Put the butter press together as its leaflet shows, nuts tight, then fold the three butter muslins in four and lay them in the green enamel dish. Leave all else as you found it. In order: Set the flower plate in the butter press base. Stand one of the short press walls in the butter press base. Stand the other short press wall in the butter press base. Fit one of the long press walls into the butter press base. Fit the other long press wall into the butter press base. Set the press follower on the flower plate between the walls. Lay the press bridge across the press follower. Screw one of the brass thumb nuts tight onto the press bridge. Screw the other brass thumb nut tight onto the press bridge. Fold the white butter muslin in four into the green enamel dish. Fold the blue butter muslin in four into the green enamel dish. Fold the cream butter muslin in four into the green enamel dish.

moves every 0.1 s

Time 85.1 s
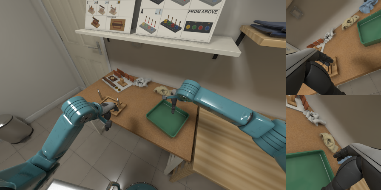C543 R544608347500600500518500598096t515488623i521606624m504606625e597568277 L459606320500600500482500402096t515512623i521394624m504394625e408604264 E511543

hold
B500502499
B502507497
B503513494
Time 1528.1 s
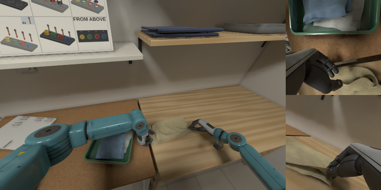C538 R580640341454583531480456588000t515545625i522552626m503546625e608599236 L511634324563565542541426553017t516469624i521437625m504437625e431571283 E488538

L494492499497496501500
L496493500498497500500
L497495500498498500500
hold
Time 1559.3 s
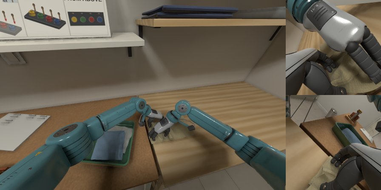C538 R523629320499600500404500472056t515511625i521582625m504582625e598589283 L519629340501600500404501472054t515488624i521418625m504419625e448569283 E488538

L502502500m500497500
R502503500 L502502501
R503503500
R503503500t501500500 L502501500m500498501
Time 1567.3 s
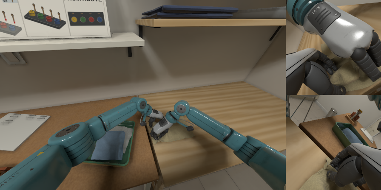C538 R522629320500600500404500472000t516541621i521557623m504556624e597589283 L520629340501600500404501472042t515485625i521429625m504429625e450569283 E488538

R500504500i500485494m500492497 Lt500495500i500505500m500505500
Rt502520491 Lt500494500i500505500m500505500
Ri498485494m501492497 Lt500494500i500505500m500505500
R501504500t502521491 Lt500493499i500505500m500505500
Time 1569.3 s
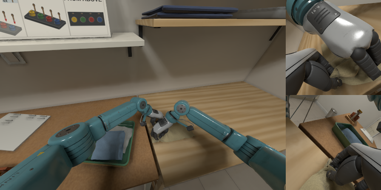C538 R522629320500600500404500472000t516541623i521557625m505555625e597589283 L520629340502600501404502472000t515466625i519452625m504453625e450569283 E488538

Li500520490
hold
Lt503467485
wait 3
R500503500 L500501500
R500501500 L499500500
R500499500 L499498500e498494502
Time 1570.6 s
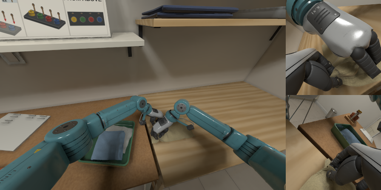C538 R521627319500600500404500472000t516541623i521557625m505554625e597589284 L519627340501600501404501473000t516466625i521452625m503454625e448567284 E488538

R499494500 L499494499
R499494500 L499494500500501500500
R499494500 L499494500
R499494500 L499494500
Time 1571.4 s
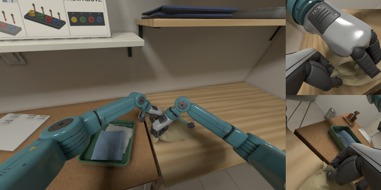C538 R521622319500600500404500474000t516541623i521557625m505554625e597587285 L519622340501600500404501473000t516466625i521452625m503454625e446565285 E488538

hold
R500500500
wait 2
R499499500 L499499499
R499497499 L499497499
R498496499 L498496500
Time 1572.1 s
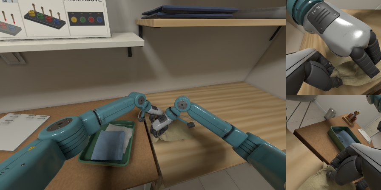C538 R520622319500600500404500473000t516541623i521557625m505554625e596587285 L518621340501600500404501473000t516466625i521452625m503454625e445564285 E488538

R498495500 L498495500500501500500
R497495500 L498495499
R497494499 L497494499
R496492499 L496493499
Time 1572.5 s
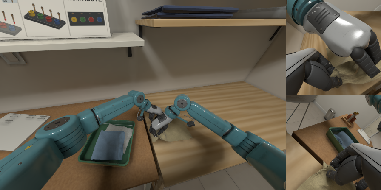C538 R519619319500600500404500474000t516541623i521557625m505554625e596587286 L517619339501600500403501474000t516466625i521452625m503454625e443563285 E488538

R496491499 L496492499
R495491499 L495491499
R495490499 L495490499
R494489499500501500500 L494489499500501501500
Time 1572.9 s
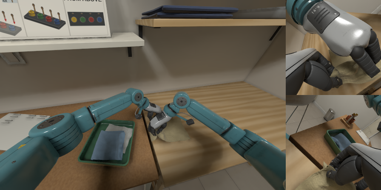C538 R517615318500600500404500474000t516541623i521557625m505554625e594586288 L515615339501600500403501474000t516466625i521452625m503454625e440562286 E488538

R493489498 L493489498
R492489498 L493489498
R492488498 L492488498e488490502
R491487498 L492488498e488488502
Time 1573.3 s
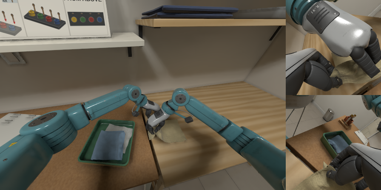C538 R514610318500600500403500474000t516541623i521557625m505554625e592585290 L512610338500600500403500475000t516466625i521452625m503454625e436559287 E488538

R491488498500501500500 L491488498
R491488498 L491488498500501500500
R491489497 L490489498
R490488497 L491488497
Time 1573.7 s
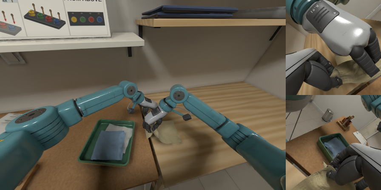C538 R510605317500600500403500475000t516541623i521557625m505554625e589584293 L508605337500600500403500476000t516466625i521452625m503454625e431556287 E488538

R490488496 L490488497
R489489496500501500500 L490488496
R489489497 L489489496500501500500
R489489496 L489490496
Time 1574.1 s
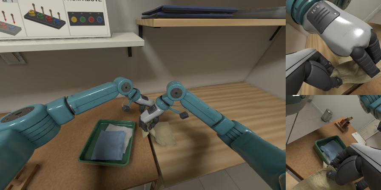C538 R506600315500600500403500476000t516541623i521557625m505554625e585583296 L504600336500600500403500476000t516466625i521452625m503454625e426553286 E488538

R489490496 L489491496
R488492496 L490491496
R488492495 L489492496499501500500
R488493495500501500500 L488493495
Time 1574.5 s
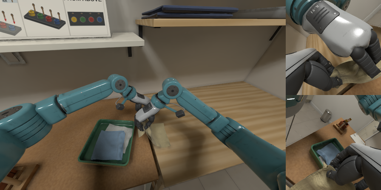C538 R501596313500600500403500476000t516541623i521557625m505554625e581582298 L499596334500600500403500477000t516466625i521452625m503454625e421552285 E488538

R488494495500502500500 L488494495500501500500
R487495495 L488495495500502500500
R486495495500502500500 L487495495
R486496495 L486495495e487495496
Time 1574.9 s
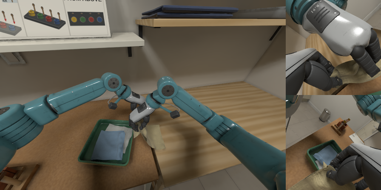C538 R495594311501600500402501479000t516541623i521557625m505554625e576581300 L494594332500600500402500479000t516466625i521452625m503454625e416552284 E488538

R486496494500501501500 L487496495500502500500
R486496495500502501500 L487496495
R485496495 L486497495500502500500
R485496495500502500500 L486496495
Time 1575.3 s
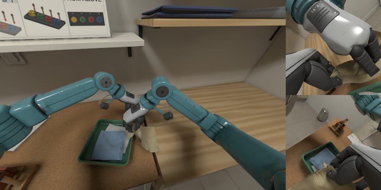C538 R489592309500600500402500481000t516541623i521557625m505554625e571581302 L488592330500600500402500482000t516466625i521452625m503454625e410550282 E488538

R485497495 L486497496500501500500
R486497496500501500500 L486497496499502500500
R486498496500501499500 L486498496
R485498496500502499500 L486498496500501499500
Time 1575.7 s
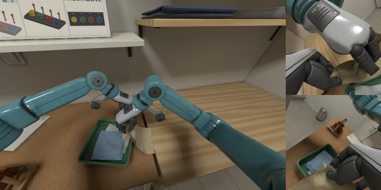C538 R483591307501600500402501483000t516541623i521557625m505554625e565580303 L482591328500600500401500484000t516466625i521452625m503454625e406551279 E488538

R485498496 L486498496500502499500
R485498496500502500500 L486498496
R485498497 L486498496500501500500
R485497497500501500500 L485498497500501500500
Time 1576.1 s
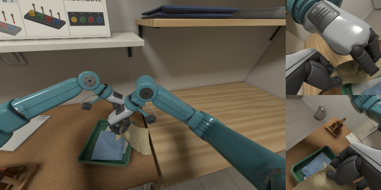C538 R476590305501600500401501485000t516541623i521557625m505554625e559579304 L476590326501600500401501486000t516466625i521452625m503454625e401551276 E488538

R485497496500501500500 L486497497500502500500
R485497496501502499500e488491504 L486497497500502499500e490497493
R486497497e491486507 L486496497
R486496497500501499500e490487506 L486496497500501499500
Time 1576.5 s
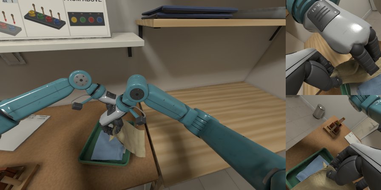C538 R470589304503600501401503487000t516541623i521557625m505554625e554576306 L470589325502600500401502488000t516466625i521452625m503454625e397550274 E488538

R486496498500501499500 L487496498500501498500
R486495499500501499500 L486496499500501498500
R487496499500501499500 L487496499500501498500
R488495499 L488495499
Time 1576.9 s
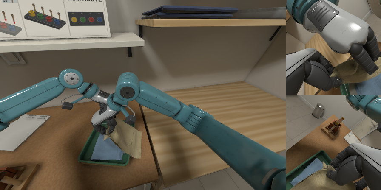C538 R464587303504600501401504489000t515541623i521557625m505554625e548572307 L464587324505600501401505489000t516466625i521452625m503454625e393551271 E488538

R489496499500501499500 L489495500500501499500
R489496500 L490496500500501499500
R490496500 L492496500500500499500
R492496500501500499500 L493496500500500499500
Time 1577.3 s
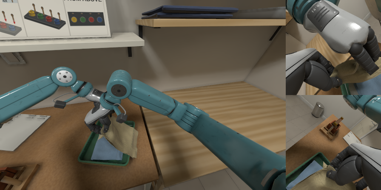C538 R460585303505600500401505489000t515541623i521557625m505554625e543570307 L460585324507600501401507490000t516466625i521452625m503454625e391551269 E488538

R493497500 L493497500500501499500
R494497500 L493498500
R495498501500501500500 L495498500500500499500
R496498500 L496498500
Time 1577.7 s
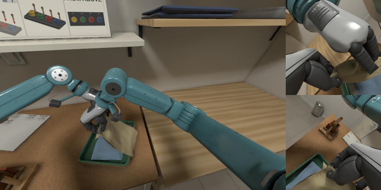C538 R457584303507600501401507490000t515541623i521557625m505554625e540568307 L458584324508600501401508491000t516466625i521452625m503454625e390551268 E488538

R496498500 L497498500
R498499500
hold
hold
R500500500500500499500
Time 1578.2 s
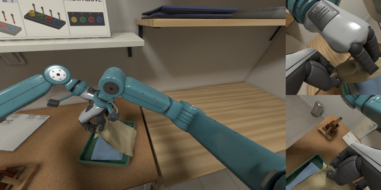C538 R456584303506600501401507490000t515541623i521557625m505554625e539568307 L457583324508600501401508491000t516466625i521452625m503454625e389551267 E488538

hold
hold
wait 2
R499500500 L499500500
R497499500 L497499500500501500500
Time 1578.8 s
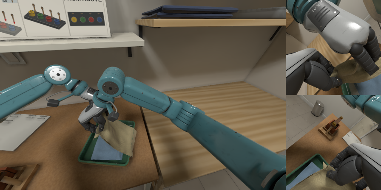C538 R456584303507600501401507490000t515541623i521557625m505554625e539567307 L457583324508600501401508491000t516466625i521452625m503454625e389551267 E488538

R495498500500501501500 L495498500
R494498500 L494498500500501501500
R493498500500501501500 L494498500
R492497500500501501500 L493498500500501501500
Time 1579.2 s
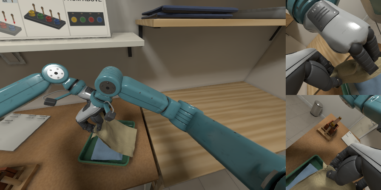C538 R453583303506600501401506491000t515541623i521557625m505554625e537567306 L454583324507600501401507492000t516466625i521452625m503454625e389550267 E488538

R491498500499501501500 L492498500500501501500
R492499500499501501500e497494501 L492499499500501501500
R492499500500502501500e499491503 L492499500500501501500
R492499500500502502500e499492503 L492500500500501501500
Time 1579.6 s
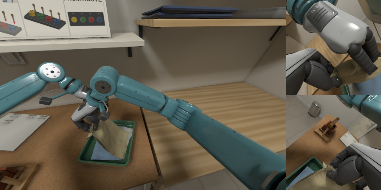C538 R450582303505600500400505493000t515541623i521557625m505554625e535564307 L451582324506600501400506493000t516466625i521452625m503454625e388550266 E488538

R491500500500501502500e499494502 L493500500500501501500
R492501500500501503500e499495501 L493500500500502502500
R492501500500501503500e500496501 L492501500
R492501501500501503500e500496501 L493502500500501502500
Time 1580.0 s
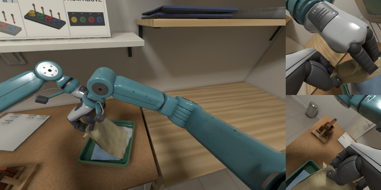C538 R446582303501600500400501495000t515541623i521557625m505554625e535562307 L448582324504600501400504496000t516466625i521452625m503454625e387549266 E488538

R492502501500501503500e500497501 L493503500500501502500
R492503500500501503500e500497501 L493503501500501502500
R493503500500501503500e501497501 L493503500500501502500
R494503500500501503500e501497501 L494502500
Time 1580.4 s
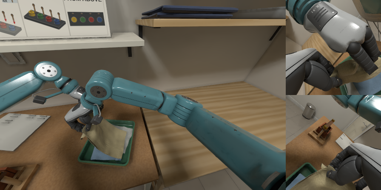C538 R442583303497600500400497496000t515541623i521557625m505554625e535561308 L445583324501600500400501497000t516466625i521452625m503454625e387549265 E488538

R496502500 L495502500500501501500
R497502500500501501500 L497502500
hold
hold
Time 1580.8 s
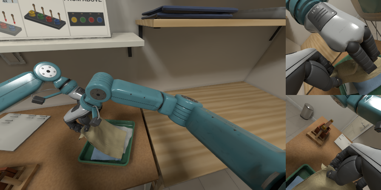C538 R441584303495600500400495498000t515541623i521557625m505554625e535561308 L443584324500600500400500498000t516466625i521452625m503454625e387549265 E488538

L500500500
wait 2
R499501501 L499501500500500501500
R498503501500500501500 L498503500
R497505500500500502500 L497505500499500502500
R497506500500500503500 L497506500499500502500
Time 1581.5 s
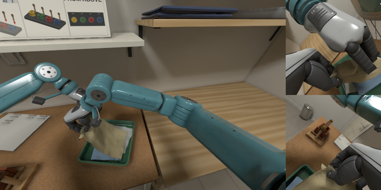C538 R440585303494600500400494498000t515541623i521557625m505554625e535562307 L442586324499600500400499498000t516466625i521452625m503454625e387549265 E488538

R496508500500500504500 L496507500500500503500
R496510500500500505500 L495510500500500504500
R495511500500500505500 L495511500500500504500
R496511500499500505500 L496511500500500504500
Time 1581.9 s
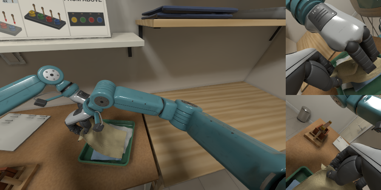C538 R438589303487599500401487498000t515541623i521557625m505554625e537566306 L440589324494600500400494498000t516466625i521452625m503454625e387550265 E488538

R496511500499500505500 L496511500500500505500
R496512500500500505500 L496512500500500506500e501498502
R497512499500500506500 L497512500500500507500e501497502
R498513499500500506500 L497511500500500507500e502498502
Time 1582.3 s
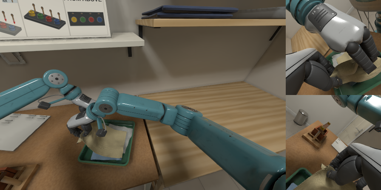C538 R436594303480598499402480498000t515542622i521557625m505554625e539571305 L438594324485599500401485498000t516466625i521452625m503454625e387549266 E488538

R498513500500500506500 L498512500500500506500
R499513500500500506500 L499513499500500506500
R500513500500500506500 L501514499500500506500
R502513500500500505500 L502513500500500506500
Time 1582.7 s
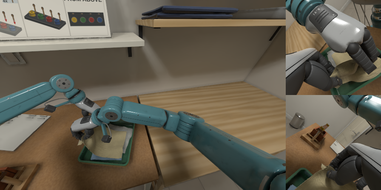C538 R435600303471596499404471498000t515542622i521557625m505554625e542578303 L437600324476597500403476498000t516466625i521452625m503454625e389550267 E488538

R503513499500500505500 L503513500499500505500
R503512499500500505500 L503512499500500505500
R504512499500500504500 L504511499500500504500
R505511500500500503500 L505510499500500503500
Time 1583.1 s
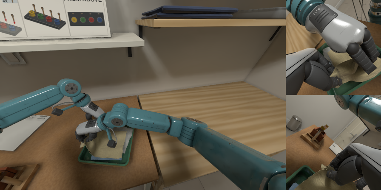C538 R436605303465594499406465498000t515542622i521557625m505554625e546583300 L439605323469595499405469498000t516466625i521452625m503454625e391552268 E488538

R506510499500500502500 L506510500500500502500
R507509499500500502500 L508509499500500502500
R507507499 L508507499
R507505500500500501500 L507506500500500501500
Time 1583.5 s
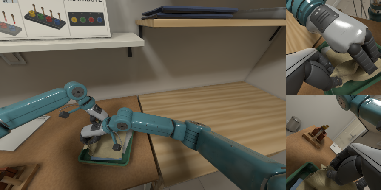C538 R439608303462592499408462498000t515542622i521557625m505554625e550586299 L441609323467594499406467498000t516466625i521452625m503454625e392553270 E488538

R506504500499500501500 L505504500500500501500
R504503500 L504503500
R502501500
hold
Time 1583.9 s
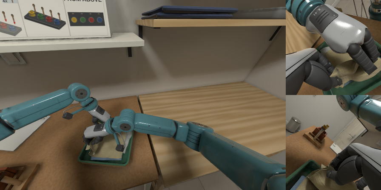C538 R441610303461592498408461498000t515542622i521557625m505554625e552587298 L443610323466594499406466498000t516466625i521452625m503454625e394554271 E488538

L500500500
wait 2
R501501500 L501501500
R503503500501500501500 L503502500500500501500
R505504500 L505503499
R506505500500500501500 L507504499500500502500
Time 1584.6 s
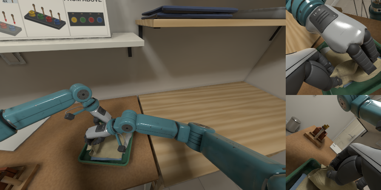C538 R442611303460592499408460498000t515542622i521557625m505554625e554588298 L445611323465594499406465498000t516466625i521452625m503454625e394554271 E488538

R507506499500500501500 L507506499
R508507499500500501500 L508506500500500502500
R508506500500500501500 L509506500500500502500
R508506500500500501500 L509506499500500502500
